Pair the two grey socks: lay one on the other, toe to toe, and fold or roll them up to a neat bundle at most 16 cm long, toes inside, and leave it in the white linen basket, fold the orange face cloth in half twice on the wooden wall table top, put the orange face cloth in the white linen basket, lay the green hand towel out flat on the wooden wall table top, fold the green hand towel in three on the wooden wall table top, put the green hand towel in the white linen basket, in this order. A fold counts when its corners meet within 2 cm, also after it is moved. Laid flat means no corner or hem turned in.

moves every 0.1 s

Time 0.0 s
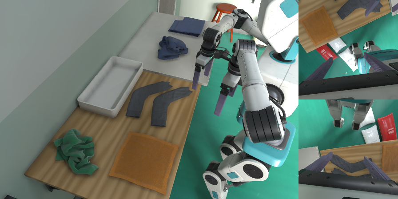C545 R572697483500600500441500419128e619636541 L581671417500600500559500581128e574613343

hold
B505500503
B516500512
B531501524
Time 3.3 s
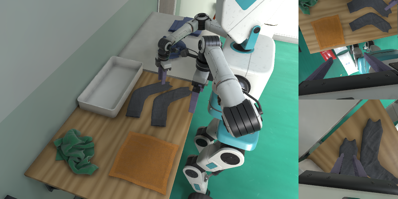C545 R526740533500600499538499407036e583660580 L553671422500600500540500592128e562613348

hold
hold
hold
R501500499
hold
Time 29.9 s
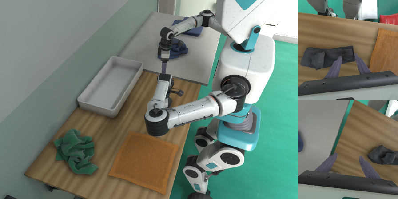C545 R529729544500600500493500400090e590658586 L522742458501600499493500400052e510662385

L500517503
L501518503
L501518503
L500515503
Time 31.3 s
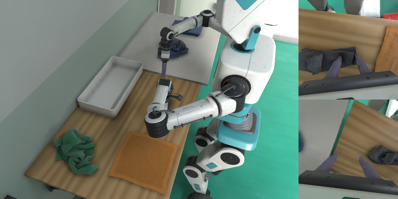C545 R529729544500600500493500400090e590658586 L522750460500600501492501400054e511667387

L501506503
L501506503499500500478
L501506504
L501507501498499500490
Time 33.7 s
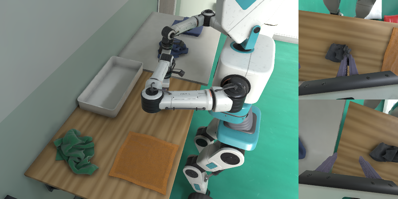C545 R531729546500600500477501403090e593658588 L525731483500600500493500400007e506659410

R511500510500518500508 L500500505
R511501510500518500500e514498507 L500500504
R512501510500518500503e513497506 L501501504
R511500510500519500500e514499506 L501501504
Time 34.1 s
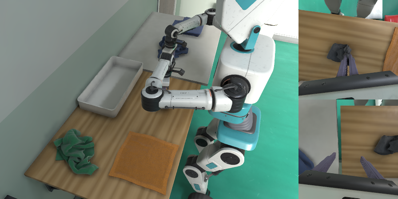C545 R536729551500600501451500413101e600657591 L525731485500600500493500400007e506659412

R511500510500518500500e514498506 L500500504
R511500510500518500500e513499505 L500500505
R511500510500518500505 L500500504
R511500510500518500500 L500500504
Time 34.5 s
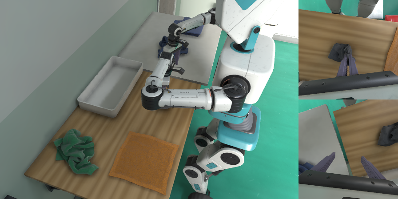C545 R541729556500600501428500430106e606657593 L525730487500600500493500400007e506659414

R512501509499518500500 L501501504
R511500510500518500500 L501501506
R511500510500518499503 L501503508
R508500507500513499500 L502511515
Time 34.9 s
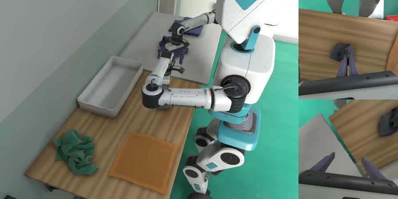C545 R546729560500600500412500453109e612657595 L525731490500600500493500400007e507660417

R505500504500507500500 L503521523
R502500502500503500500 L503525521
L502523515500500500508
R500500500500500500500 L501515508
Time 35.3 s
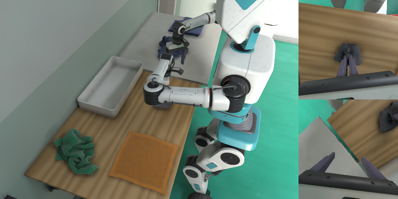C545 R547729561500600500409500459109e614657596 L526741498501600499493499400007e508665426

hold
hold
L500500501500500500511
L500500509
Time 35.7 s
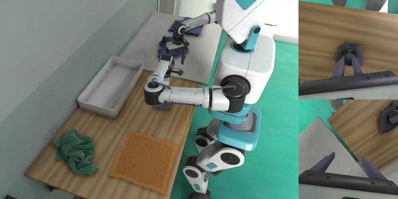C545 R547729561500600500409500459109e614657596 L526742499500600500493500400026e509666427

L502499518
R502500500500503500500 L502495522
R504500501500507500503 L502490521
R506500502500511500500 L501489513
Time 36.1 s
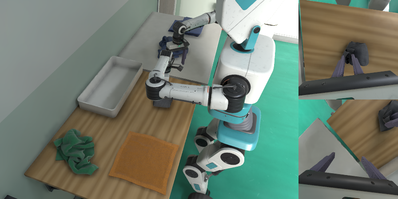C545 R548729561500600500407500464109e614657596 L527740507501600499493499400026e511665435

R509500502500515500506 L500491503
R510500502500518500500 L500493499
R511500503500519500500 L500493498
R511501503500518500500 L499494498
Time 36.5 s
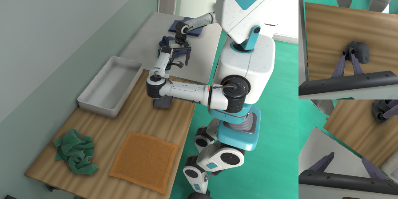C545 R552729562500600500401500489115e619657597 L527736508500600500493500400026e511663435

R511500503500518500505 L499494498
R510500502500518500500 L500493499
R510500503500518500500 L500493499
R510500503500518500500 L500493499
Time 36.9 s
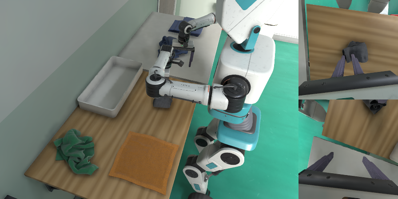C545 R557729564500600500401500517120e624658597 L527734507500600500493500400026e510662434

R511500503500518500505e511495501 L500494498
R511500502500518500500e512495501 L500494498
R510500502499518500500 L500494498
R510500501499518499500 L497493496500499500500
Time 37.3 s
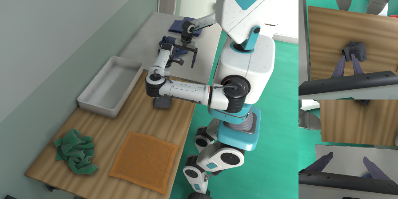C545 R562729565500600500410500544125e629656598 L527731507500600500493500400026e510660434

R510500500500518499500 L493493492500498500504
R507500495500513500500 L483495480500494500500
R503500489500506500500 L472497467500489500506
R500500486500502500500 L466499460500486500500e491494455
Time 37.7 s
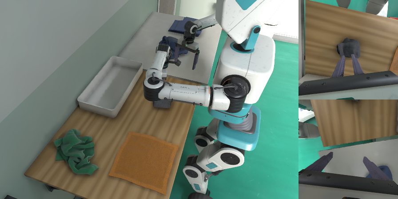C545 R565729563500600500421500561125e631657598 L520728498500600500502500400026e507659424

R499500485 L464500459500486500508e494494455
R499500485500500500500 L464499459500486500500e497497456
R499500485 L464499459499486500500e500500459
R498500485 L465500460499486500500e502499463
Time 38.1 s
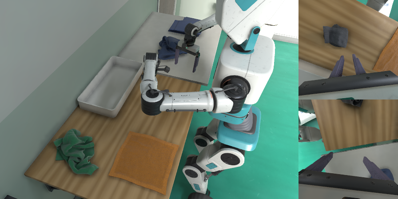C545 R564729556500600500421500561125e627657598 L504728479500600500524500403034e506658404

R498500485 L465500460500486500504
R499500485 L464500459500486500500
R498500485 L464499459499486500500
R499501485 L465500460499486500500
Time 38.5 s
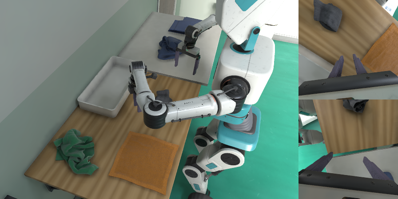C545 R564729550500600500421500561125e622658597 L488728461501600500545500411038e509657388

R499500485 L465500461499487500504
R499500488 L470500466500489501500
R499500491 L478499474500491501500
R500500495 L487499486
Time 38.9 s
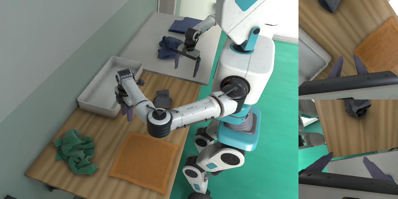C545 R563729544500600500421500561125e617658596 L476728446500600501560500420042e512658380

R500500498 L495500495499498500500
hold
hold
hold
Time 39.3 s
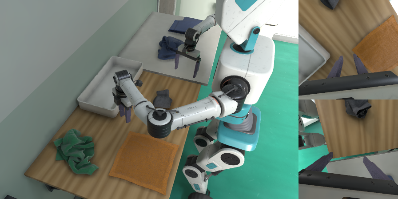C545 R563729543500600500421500561125e617658596 L475728444501600500561500421042e512658380

B499500505
B499500516
B500500530
R499500499 L500500499 B501500543
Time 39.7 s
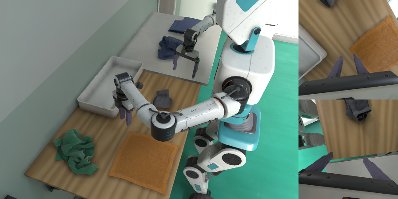C545 R560729541500600500418500557125e611658596 L476728438500600500565499424042e516657375

B500500554
L500500499 B500500563
R500499500 B500500569
B500500572
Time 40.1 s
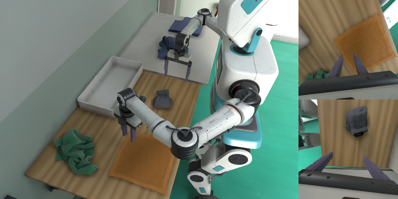C545 R545729528500600500409500541125e585658592 L482728411500600500578500437042e534657356

R499500500 B500500572
B500500571
B500500566
B500500559
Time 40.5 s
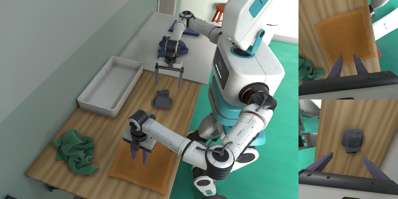C545 R532729510500600500402500520125e557658581 L496728382500600500590500456042e559657340

B500500550
B500500539
B500500526
R501500501 B500500512
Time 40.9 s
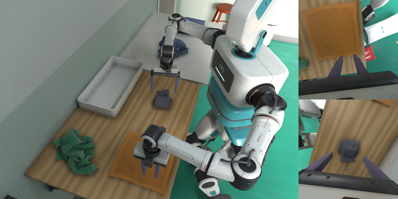C545 R527729499500600500400500508125e542658572 L507728368500600500594500467042e574658334

L499500501
hold
hold
R500500500 L500500500
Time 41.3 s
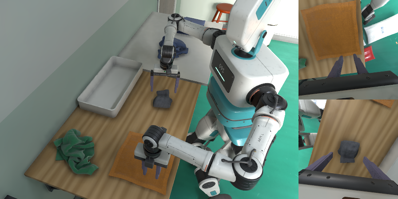C545 R527729499500600500400500507125e542658572 L507728367501600500595500467042e574658334

hold
hold
R501510502
R502521503500501500500
R502527502
